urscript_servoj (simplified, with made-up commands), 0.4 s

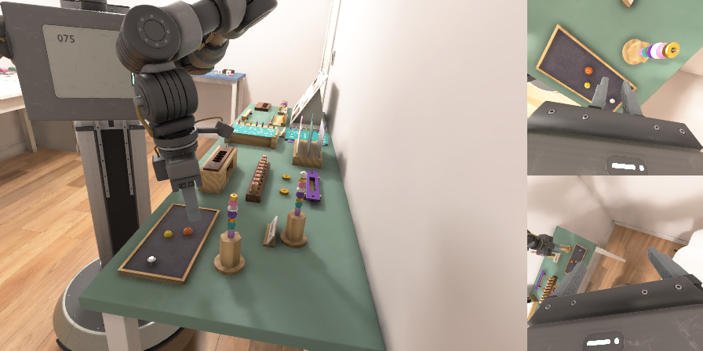R joints 7 115 28 142 -52 12 -17, 415 -338 340, 63 29 -72, 14 -95 -27, 110. L joints 113 6 -123 85 -72 22 70, 570 149 109, 1 18 -98, 100 -8 -1, 24. Torso joints 674. Base. Camera 1043 57 407, -82 39 -42, 39 91 9
right: servoj([0.1260, 2.0118, 0.4825, 2.4738, -0.9117, 0.2176, -0.2968])
right: rq_move(0)
left: servoj([1.9690, 0.1112, -2.1474, 1.4896, -1.2607, 0.3847, 1.2139])
left: rq_move(199)
set_torso([0.674])
set_base([0.000, 0.000, 0.0000])

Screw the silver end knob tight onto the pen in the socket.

right: servoj([0.1278, 2.0096, 0.4817, 2.4728, -0.9129, 0.2197, -0.2987])
left: servoj([1.8719, 0.0861, -2.0915, 1.3601, -1.2432, 0.4369, 1.9368])
set_base([0.000, 0.000, 0.0002])
